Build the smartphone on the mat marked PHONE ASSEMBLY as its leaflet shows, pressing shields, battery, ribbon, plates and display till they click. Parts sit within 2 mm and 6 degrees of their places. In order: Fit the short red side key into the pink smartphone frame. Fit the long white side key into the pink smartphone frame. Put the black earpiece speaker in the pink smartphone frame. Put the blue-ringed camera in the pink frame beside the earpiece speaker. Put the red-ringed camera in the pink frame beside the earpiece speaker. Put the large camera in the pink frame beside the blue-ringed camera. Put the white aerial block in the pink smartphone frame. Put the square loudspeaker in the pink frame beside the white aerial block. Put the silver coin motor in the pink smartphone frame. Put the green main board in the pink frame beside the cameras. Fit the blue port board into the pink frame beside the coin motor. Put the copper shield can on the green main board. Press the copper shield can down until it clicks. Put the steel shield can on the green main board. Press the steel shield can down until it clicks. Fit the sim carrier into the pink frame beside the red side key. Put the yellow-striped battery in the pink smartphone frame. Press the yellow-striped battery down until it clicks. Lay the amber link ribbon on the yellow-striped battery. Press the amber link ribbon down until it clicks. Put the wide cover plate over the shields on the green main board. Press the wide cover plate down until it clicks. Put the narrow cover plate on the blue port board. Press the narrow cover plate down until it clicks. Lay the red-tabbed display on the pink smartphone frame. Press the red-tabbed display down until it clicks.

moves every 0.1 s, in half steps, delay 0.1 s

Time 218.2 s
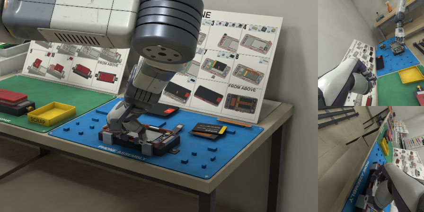C521 R487632537528589535420502560012t518528608i518564608m506545564r490542558l478542552e507541443 L420572629517598489407520530000t514461623i522452625m504451624r488449622l472447610e339550585

R495502493498492504500m500500506l501497503
R497504496499486506500m500500506r501497504l500499503
R500502500m500500505r501498504l500499502
Ri499500499l500500502
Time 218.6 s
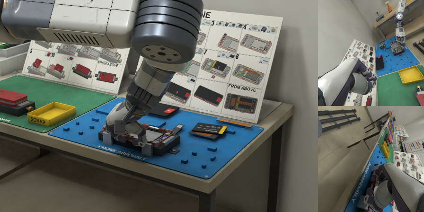C521 R487633536523590536416500555011t518529606i518565608m506544572r490539562l478540556e507541443 L420572629517598489407520530000t514461623i522452625m504451624r488449622l472447610e339550585

Rr500500502
Rt500505500i500495500m500500501r499501503l501499504
hold
Ri501495500
Ri501495500
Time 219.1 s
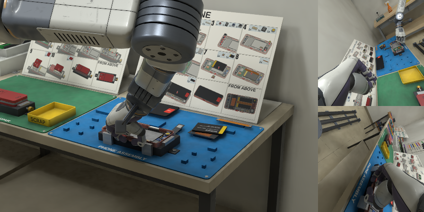C521 R486632536523590536416500555004t518533606i518560608m507544574r490540566l479539560e507541443 L420572629517598489407520530000t514461623i522452625m504451624r488449622l472447610e339550585

Rt500501500 Li500497500
Rt500502500
Rt500503500
Rt500500499i500498499
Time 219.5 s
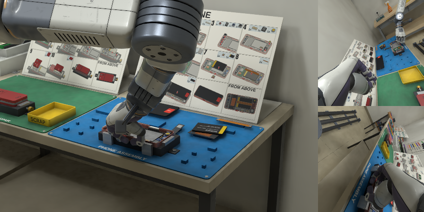C521 R486632536523590536416500555000t518535606i519557608m507544574r490540566l479539560e507541443 L420572629517598489407520530000t514461623i521452625m504451624r488449622l472447610e339550585

Rt500504497i501495497m500500498r500500498l500500498
Rt500500499i500498499m499500500r500500499l500500499
Rt500504498i500497498m500500499r500500498l500500498
Rt500500502i499503502m500500502r500500501l500500501
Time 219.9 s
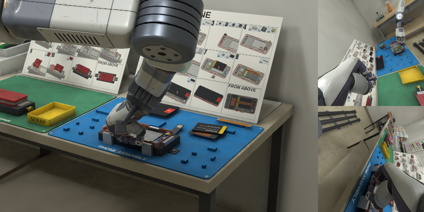C521 R487632536523590536416500555000t518538604i519553606m506544573r490540565l479539558e507541443 L420572629517598489407520530000t514461623i521452625m504451624r488449622l472447610e339550585

Rm500500501
hold
R503500504
R505500507
R505500507
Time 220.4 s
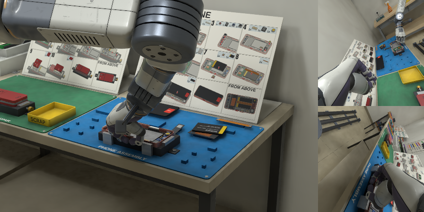C521 R487632537523590536416500555000t518537606i519556608m506544574r490540566l478539560e507541443 L420572629517598489407520530000t514461623i521452625m504451624r488449622l472447610e339550585

R503500506
R503500506
R503500506
hold
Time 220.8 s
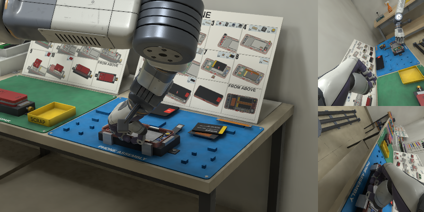C521 R488633538523590536416500555000t518537606i519556608m506544574r490540566l478539560e508542444 L420572629517598489407520530000t514461623i521452625m504451624r488449622l472447610e339550585

hold
R501500498t499500500i500501500
R497498494
R494486490
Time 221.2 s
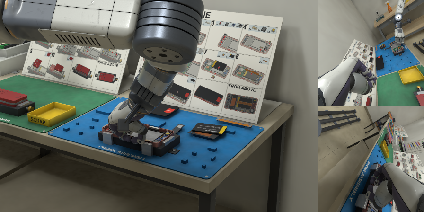C521 R488632538524590536416500555000t518537606i519556608m506544574r490540566l478539560e507541443 L420572629517598489407520530000t514461623i521452625m504451624r488449622l472447610e339550585

R492476489
R495482493
R497494496
hold
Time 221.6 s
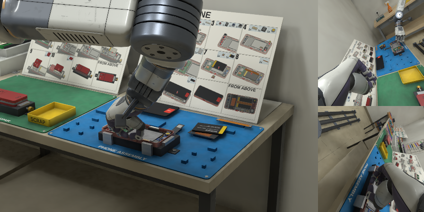C521 R486629536524590536416500555000t517537606i519557608m506544574r490540566l478539560e507539441 L420572629517598489407520530000t514461623i521452625m504451624r488449622l472447610e339550585

hold
R507488504502510505500t500488500i498512500
R514476508503524511500t499478503i497523502 Li501498500
R523476512505536516500t498478511i496529515
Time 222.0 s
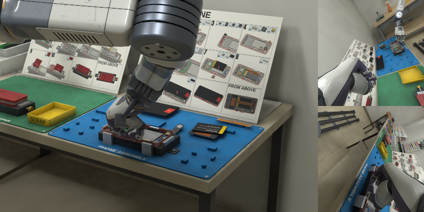C521 R488627537523591535419497559008t517531607i518564608m506544574r490540566l478539560e506539440 L420572629517598489407520530000t514461623i521452625m504451624r488449622l472447610e339550585

R530482516505544521500t499475516i498528516
R528488515503542520500t500478513
R522494514503536515500t501486506i501508503
R519496510502530513500t499495501
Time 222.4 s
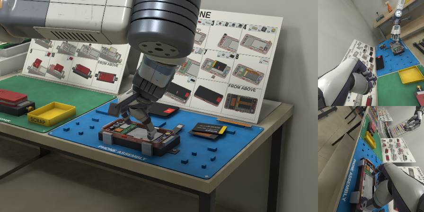C521 R493624540520593531441486580055t516500624i515597625m506544574r490540566l478539560e506538439 L420572629517598489407520530000t514461623i522452625m504451624r488449622l472447610e339550585

R519496510502530513500t499498500
R519496510501530510500t499498500
R518496509501528510500
R519494510503528511500
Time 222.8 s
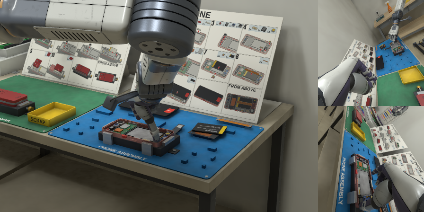C521 R497623542519594528461481590059t515496624i515598625m506544574r490540566l478539560e506538439 L420572629517598489407520530000t514461623i522452625m504451624r488449622l472447610e339550585

R523496512502534513500
R525496513501538514500
R526496514501542514500
R530496516501546514500
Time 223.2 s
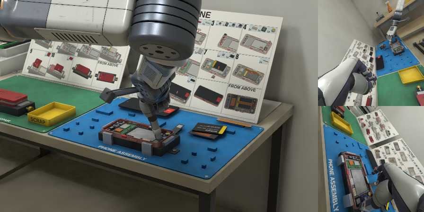C521 R502622544517595525487477596060t515496624i515598625m506544574r490540566l478539560e506539440 L420572629517598489407520530000t514461623i522452625m504451624r488449622l472447610e339550585

R533496520502552517500 Li500498500
R534498521502554517500
R534498521500556516500
R533498520500556516500
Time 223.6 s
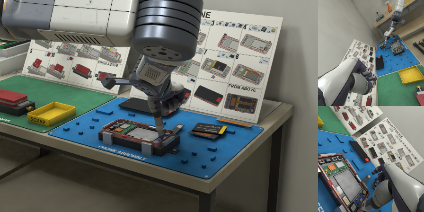C521 R509622548514597520527477593060t515496624i515598625m506544574r490540566l478539560e508541445 L420572629517598489407520530000t514461623i522452625m504451624r488449622l472447610e339550585

R533500518499556515500e510506540
R535502519498556512500e511504547
R534500521498554512500e508506552
R534502521498556512500e507508554
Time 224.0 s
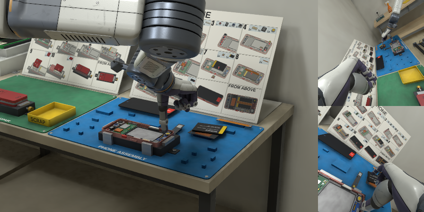C521 R516622552510598515565482574060t515496624i515598625m506544574r490540566l478539560e510542454 L420572629517598489407520530000t514461623i522452625m504451624r488449622l472447610e339550585

R533504520496556512500
R533504518495556509500
R534504521495556509500
R534506521495556509500
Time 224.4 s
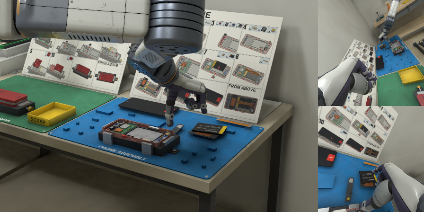C521 R523623556506599509591490541060t515496624i515598625m506544574r490540566l478539560e510545467 L420572629517598489407520530000t514461623i522452625m504451624r488449622l472447610e339550585

R533506520495556509500
R533508518494556508500e491506575
R535510519493556505500
R534512521493554505500
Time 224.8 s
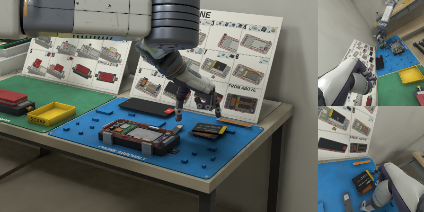C521 R531624560502600504600498500060t515496624i515598625m506544574r490540566l478539560e509547483 L420572629517598489407520530000t514461623i522452625m504451624r488449622l472447610e339550585

R529520518493552505500
R522526514495540502500
R516530509497524501500
R508520502499512502500
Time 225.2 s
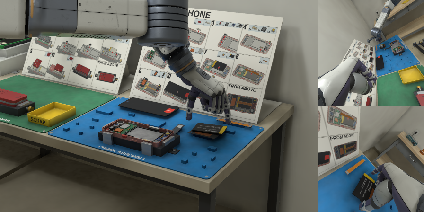C521 R536629563500600499594500467060t515496624i515598625m506544574r490540566l478539560e504551495 L420572629517598489407520530000t514461623i522452625m504451624r488449622l472447610e339550585

R502506501500504500500
hold
hold
R501504498
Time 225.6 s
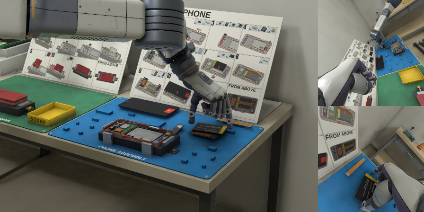C521 R537631563499600499593500464060t515496624i515598625m506544574r490540566l478539560e504552496 L420572629517598489407520530000t514461623i522452625m504451624r488449622l472447610e339550585

R501510498498498499500
R501512498
R500508500500500500500
R500506500
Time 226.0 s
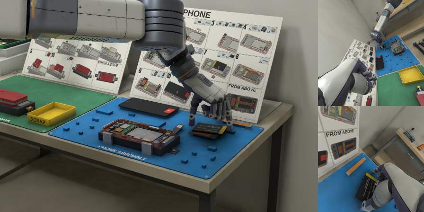C521 R537633563500600498593499464060t515496624i515598625m506544574r490540566l478539560e504553497 L420572629517598489407520530000t514461623i522452625m504451624r488449622l472447610e339550585

R499506502
hold
hold
Rt500506500i500495500
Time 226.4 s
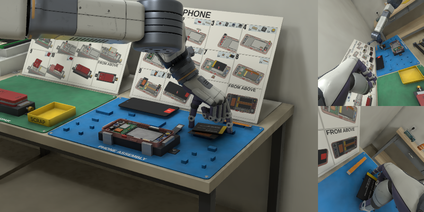C521 R537634563500600498593500464059t515496624i515598626m506544574r490540566l478539560e503553497 L420572629517598489407520530000t514461623i522452625m504451624r488449622l472447610e339550585

hold
Rt500505500i500496500
Ri500498499
Rt500505501i500496501
Rt500509501i500491501m500500497r500500497l501501498
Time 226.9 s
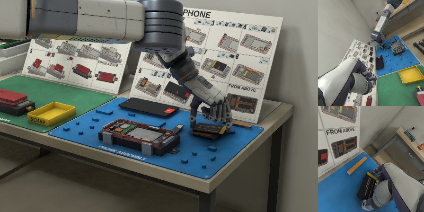C521 R537634563500600498593500464053t515501624i515593625m506544574r490540566l478539560e503553497 L420572629517598489407520530000t514461623i522452625m504451624r488449622l472447610e339550585

Rt500513500i500488501 Li500497500
Rt500512500m500500497r500500497l501500497
Rm500500497r500500497l501500498
Ri501488501m500500497l500500498
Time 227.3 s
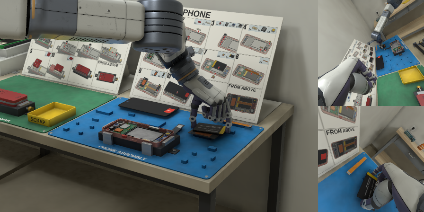C521 R537634563500600498593500464051t515502624i515592625m506544571r490540563l479540557e503553497 L420572629517598489407520530000t514461623i521452625m504451624r488449622l472447610e339550585

Rm500500497r500500497l500500498
hold
R498498499m500500497r500501497l500501498
R500492500
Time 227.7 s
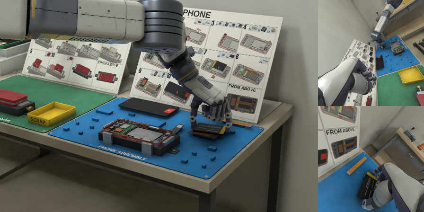C521 R537634563500600498593500464051t515502624i515592626m506544567r490540560l479540554e503553497 L420572629517598489407520530000t514461623i521452625m504451624r488449622l472447610e339550585

R500484500500498500500m500500497r500501498l500501498
R494472499500490500500
R487464495500478500500m500501498r500501498l500501498
R481466490499460502500e520468450
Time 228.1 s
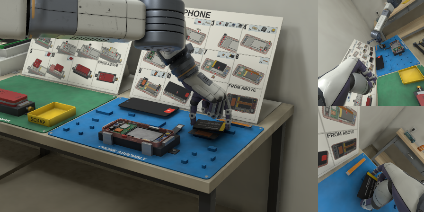C521 R536629563500600498595500469051t515502624i515592626m506544564r490541558l478541552e505550493 L420572629517598489407520530000t514461623i521452625m504451624r488449622l472447610e339550585

R474474488499446502500
R470482488502440501500r500502499
R470486488502440501500
R470488488501440503500
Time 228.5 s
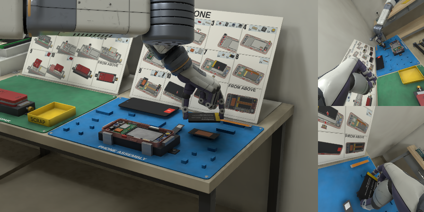C521 R530624561500600498600500508051t515502624i515592626m506545563r490543556l478542551e509546479 L420572629517598489407520530000t514461623i521452625m504451624r488449622l472447610e339550585

R470490488501440503500
R470492488502440501500
R470494488502440501500
R470494488502440501500
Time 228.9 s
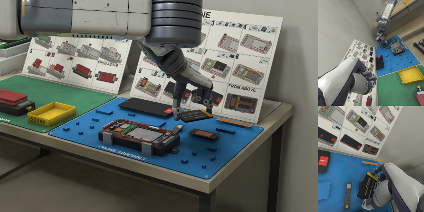C521 R524622558500600499586501552051t515502624i515592626m506545563r490543556l478542551e510544467 L420572629517598489407520530000t514461623i521452625m504451624r488449622l472447610e339550585

R470496488501440503500
R470496488499440502500e499486463
R470498488500440500500
R470498488502440501500
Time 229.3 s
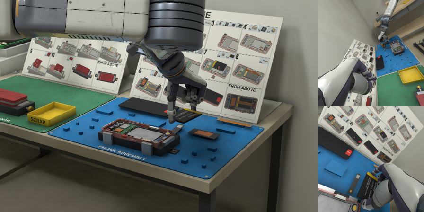C521 R517621556500600498554501584051t515502624i515592626m506545563r490543556l478542551e510541458 L420572629517598489407520530000t514461623i521452625m504451624r488449622l472447610e339550585

R470498488501440503500
R470498488502438501500
R472500489502438501500
R473500488500440500500
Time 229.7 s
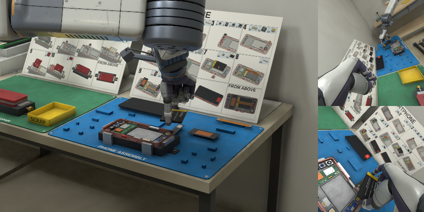C521 R510621553500600500506500600051t515502624i515592626m506545563r490543556l478542551e510541453 L420572629517598489407520530000t514461623i521452625m504451624r488449622l472447610e339550585

R470500488500438500500t502512501i500488501
R470502488499438502500
R469502490499440502500
R469502490500438500500
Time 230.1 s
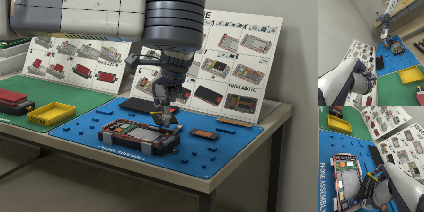C521 R503621551500600499462501592051t516502625i515592626m506545563r490543556l478542551e510541455 L420572629517598489407520530000t514461623i521452625m504451624r488449622l472447610e339550585

R468504487500438500500
R468504487502438501500t499512500
R472506489502440501500e504500531
R477510492500452500500
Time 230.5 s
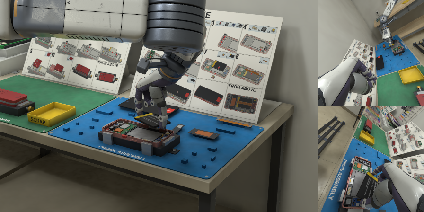C521 R497622548500600500429500570051t516503625i515593626m506545563r490543556l478542551e510542460 L420572629517598489407520530000t514461623i521452625m504451624r488449622l472447610e339550585

R484512496500468500500
R491520495499484502500
R497524496
R500516500498498499500
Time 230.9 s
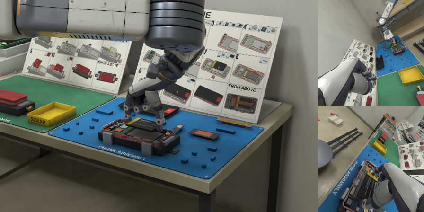C521 R494625547500600500416500554051t515503625i515593626m506545563r490543556l478542551e510544464 L420572629517598489407520530000t514461623i521452625m504451624r488449622l472447610e339550585

R500506500
hold
hold
R500500500502500501500
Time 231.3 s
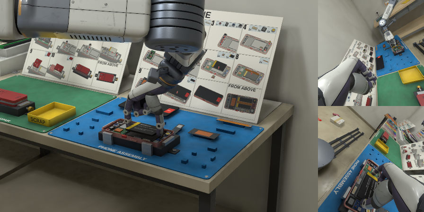C521 R494627547500600499416500554051t515503625i515593626m506545563r490543556l478542551e510544465 L420572629517598489407520530000t514461623i521452625m504451624r488449622l472447610e339550585

R500500500
R500502500502500501500
hold
R500502500
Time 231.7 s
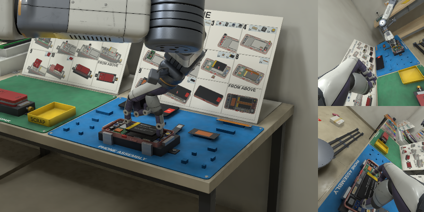C521 R494627547499600501416499554051t515503625i515593626m506545563r490543556l478542551e510544464 L420572629517598489407520530000t514461623i521452625m504451624r488449622l472447610e339550585

R500502500
hold
hold
Rt500508500i501491500
Rt500503500i500497500
